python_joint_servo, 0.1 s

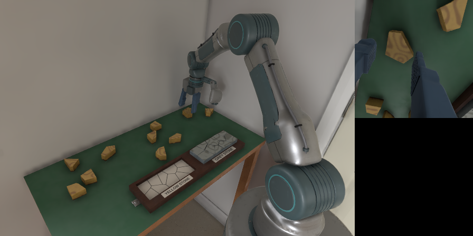R joints 39 44 82 0 54 -120, 529 -401 48, 0 0 -100, -99 15 0, 61. Torso joints 74. Base. Camera 98 477 643, 42 -72 -55, -84 -53 5
arm.servo_j([0.679, 0.764, 1.432, 0.004, 0.942, -2.096])
arm.gripper.move(0.061)
torso.move(0.074)
base.move(0.000, 0.000, 0.000)

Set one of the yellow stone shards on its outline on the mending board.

arm.servo_j([0.680, 0.767, 1.438, 0.004, 0.932, -2.097])
